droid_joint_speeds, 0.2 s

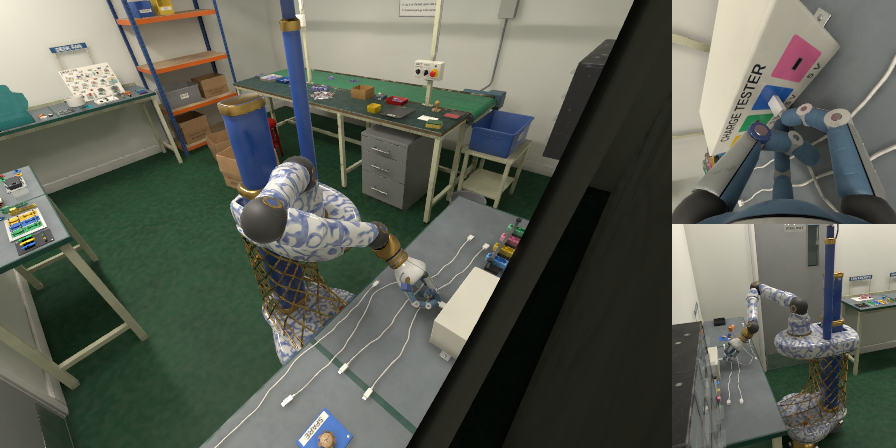R joints 57 73 62 138 20 -57 108, 546 33 53, 77 11 -63, -63 -4 -77, 13, tips 0 29 102, 6 2 136, -8 1 137. Torso joints 522. Base. Camera 723 -497 759, -56 54 -63, 73 68 -7

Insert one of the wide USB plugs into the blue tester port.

[0.00, 0.00, 0.00, 0.00, 0.00, 0.00, 0.00, 1.00, 0.000, 0.000, 0.005, 0.000, -0.009, -0.003, 0.003, -0.009, -0.003, 0.000, 0.000, 0.000, 0.00]
